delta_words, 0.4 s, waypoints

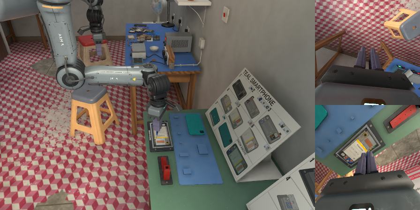R 18 636 735, 1 100 0, -37 1 -93, 7. L -324 530 1259, 0 100 -1, -31 1 95, 15. Base. Camera 721, 2 58 82, 100 -3 0

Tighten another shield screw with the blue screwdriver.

R up 3 tipaway 0 close 7 L left 1 B500500500
